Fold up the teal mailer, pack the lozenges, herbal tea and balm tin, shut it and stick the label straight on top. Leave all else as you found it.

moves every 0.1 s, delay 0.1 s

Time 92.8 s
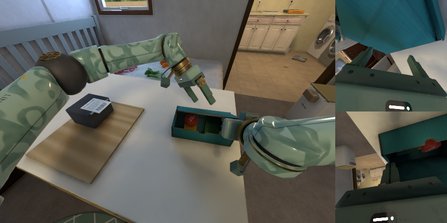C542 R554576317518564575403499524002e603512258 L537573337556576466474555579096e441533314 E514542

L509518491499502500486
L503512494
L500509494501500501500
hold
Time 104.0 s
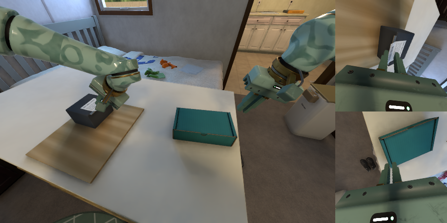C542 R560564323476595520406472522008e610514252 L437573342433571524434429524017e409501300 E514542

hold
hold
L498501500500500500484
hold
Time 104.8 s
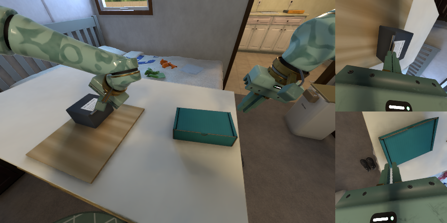C542 R560564323477595520406472522008e610514252 L437573342433570524434429524000e409502300 E514542

L497485500e514492501
L495476500e512492500
L495471501499501499500e513487497
L499472502497505499500e515486497
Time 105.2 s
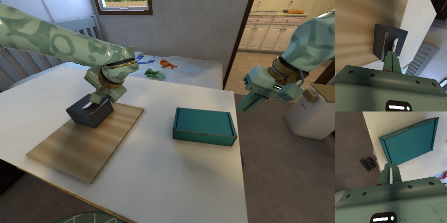C542 R560564323476595520406472522008e610514252 L436565342433571524434429525000e407500298 E514542

L511484503490515499500e519493504
L524499504483525498500e524500511
L535511504479532497500
L540517503478537496500
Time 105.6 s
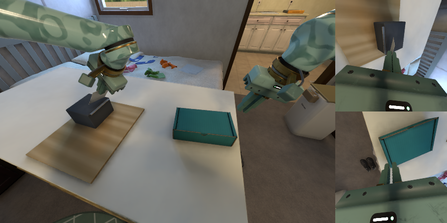C542 R560564323477595520406472522008e610514252 L443560344442577527442438553000e406498296 E514542

L543519501479539495500
L545519498480540493500
L546518496482540492500
L548517494483541491500
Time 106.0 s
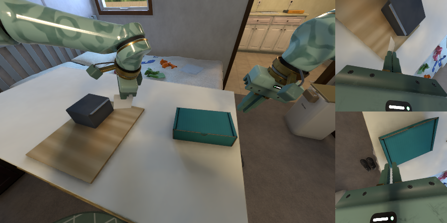C542 R560564323477595520406472522008e610514252 L465568343468590528487467593000e411503301 E514542

L548516491485542490500
L549515489487542488500
L549512487489542486500
L550510485491542484500
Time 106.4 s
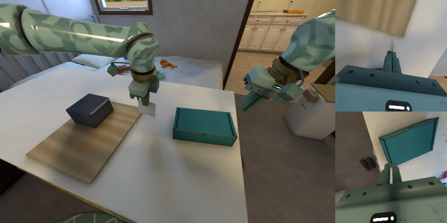C542 R560564323477595520406472522008e610514252 L484573340494598521534482592000e412508305 E514542

L549508484494541482500
L549505484497541480500
L547501484500540478500
L546497484502538475500
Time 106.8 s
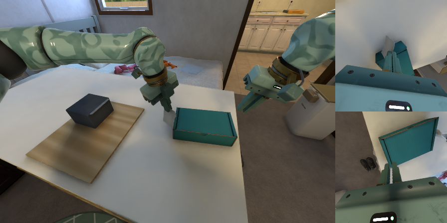C542 R560564323477595520406472522008e610514252 L505575334528596507576474559000e414518309 E514542

L544493486505535473500
L540490488508533471500
L535487492511528470500
L528485496512523471500
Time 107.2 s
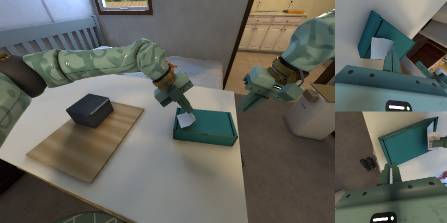C542 R560564323476595520406472522008e610514252 L523571328562578492578440515000e414531311 E514542

L520487498510517476500
L513491499507511483500
L506496499504505491500
hold
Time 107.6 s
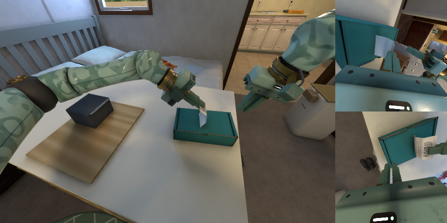C542 R560564323476595520406472522008e610514252 L531566328580558485558419490000e414542312 E514542

L498500499500500499500
hold
R496501500
R487505505500499500500 L499501500
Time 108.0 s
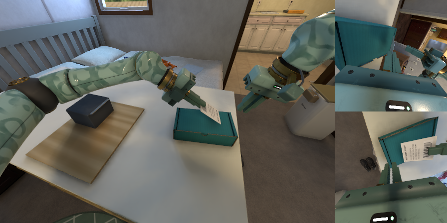C542 R560564323476595520406472522008e610514252 L532566328581557485556418490000e414544312 E514542

R478509511500497500500
R473511514500496500500 L498501501
R474510512500497500500 L498501501
R482507507
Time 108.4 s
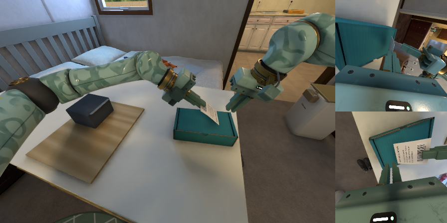C542 R552567327476595518406472518008e605515258 L532566328581557485556418490000e414544312 E514542

hold
hold
hold
hold
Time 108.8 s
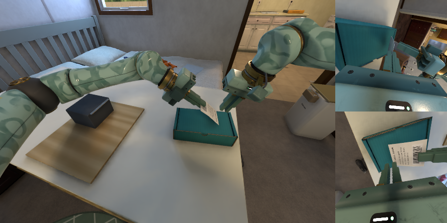C542 R549569329475595518406472518008e603516261 L532566328581557485556418490000e414544312 E514542

hold
R493502500 L499506500
R489503500 L498511500500501500500
R490503500 L496514500
R494503500 L495515500
R490510501e503507500 L493516500
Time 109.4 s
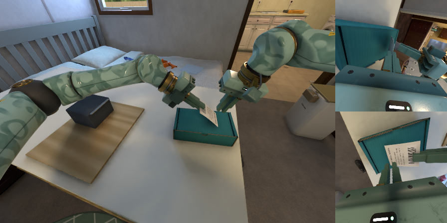C542 R546569329476595518406472518008e601516262 L532569329580558485557418489000e414545311 E514542

R484518502 L491516500
R482522502 L490516501
R485522501 L492515501
R491517500 L495510500
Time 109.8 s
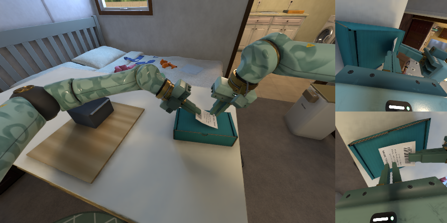C542 R541577330476595518406472518008e598519266 L529577329580557485556418489000e412550310 E514542

R495513499 L497504499
hold
R498506499 L498502499
hold
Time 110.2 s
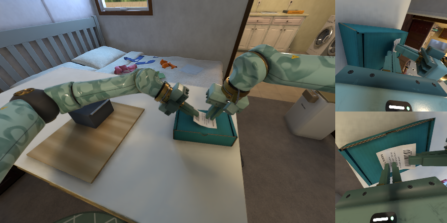C542 R540580331476595519406472518008e598520267 L528578330580557485556418489000e411551310 E514542

hold
L498501499499500499513
hold
L498500500500500500500
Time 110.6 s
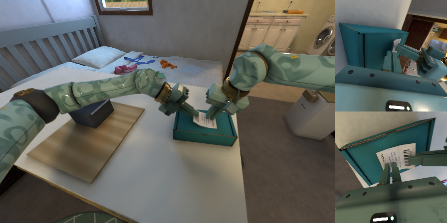C542 R540580331476595519406472518007e597520267 L528579330581557485556418489014e411551310 E514542

hold
L498500500
L492497501
L484490502
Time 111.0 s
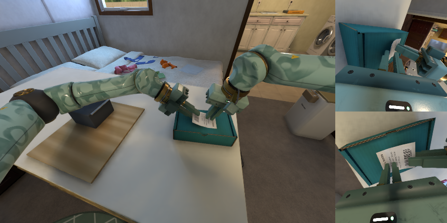C542 R540580331476595519406472518008e598520267 L528579330581557485556418489014e411551310 E514542

L475481504
R499504500 L468474504500501500537
R498499500 L461469500
R495494500 L459469495
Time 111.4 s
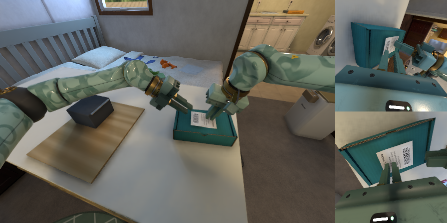C542 R540580331476595519406472518007e598520267 L519571331581557485556418489031e404547308 E514542

R484493502 L464473494
R475496503 L472480494
R479505503 L483490496499500499500
R489511501
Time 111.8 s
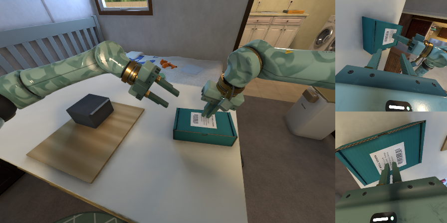C542 R533578332476595518406472518008e592520270 L504559329581557485556418489051e392542301 E514542

R496510500
hold
R498500499
R496496499
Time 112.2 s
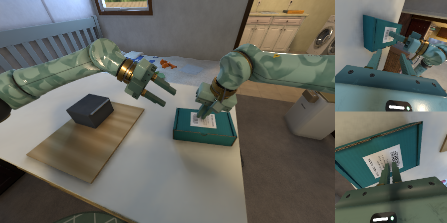C542 R532580332476595519406472518008e592520271 L503559329581557485556418489051e391543301 E514542

R488494501
R480495502 L498500499
R480502502
R486508502 L498501500500500500500
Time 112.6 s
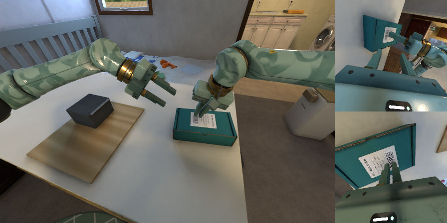C542 R528578333476595518406472518008e589519272 L503559329581557485556418489051e391542301 E514542

R492509501
R496506500
R498499499
R500492499500500500540
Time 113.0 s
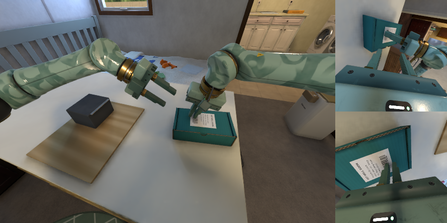C542 R524580334476595519406472518008e586521274 L503558329581557485556418489051e392542301 E514542

R509481496500500500540
R521474492500500500535
R539473486
R553476482
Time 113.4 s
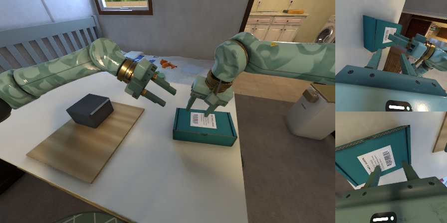C542 R529573332476595519406472518060e590517271 L503559329581557485556418489051e392542301 E514542

R560477479
R560477478
R555479480
R546483483
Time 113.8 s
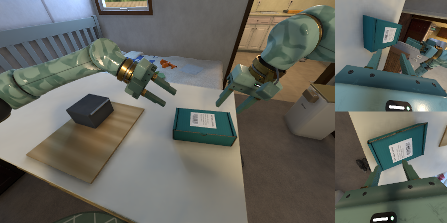C542 R553563324475595519406472518060e607513256 L503559329581557485556418489051e392542301 E514542

R526491490
R509497496
hold
hold
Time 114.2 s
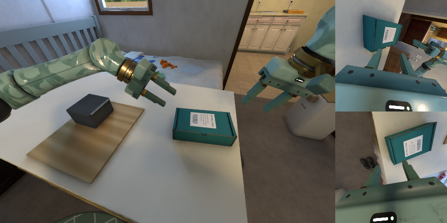C542 R566558319475595519406472518060e613512248 L503559329581557485556418489051e391542301 E514542

hold
hold
hold
hold
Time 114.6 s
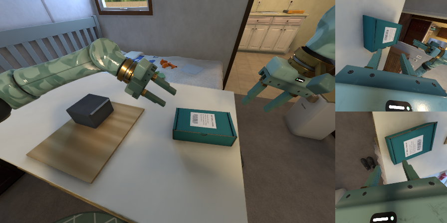C542 R566558319475595518406472518060e613512248 L503559329581557485556418489051e392542301 E514542

hold
hold
hold
hold
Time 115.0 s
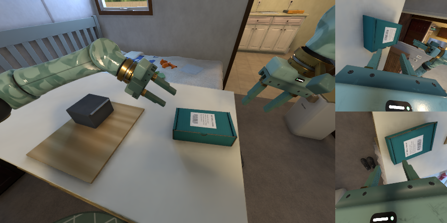C542 R566558320475595518406472518060e613512248 L503559329581557485556418489051e392542301 E514542

done
